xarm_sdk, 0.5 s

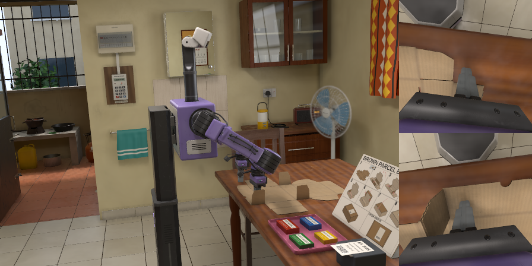R 343 -37 770, -5 0 -100, -7 100 0, 0. L 343 265 781, -5 5 -100, 7 100 5, 0. Base. Camera -240 -1903 1476, 16 97 -18, 98 -17 -6
right.set_servo_cartesian([343.3, -36.6, 770.4, -179.9, -3.0, -176.2])
right.set_gripper_position(0)
left.set_servo_cartesian([343.3, 264.7, 781.4, 177.2, -3.1, 175.9])
left.set_gripper_position(0)
base.move(0.0, 0.0, 0.0)

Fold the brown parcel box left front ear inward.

right.set_servo_cartesian([342.7, -37.1, 761.7, -180.0, -3.1, -176.2])
left.set_servo_cartesian([343.0, 264.1, 765.0, 177.0, -3.1, 175.9])
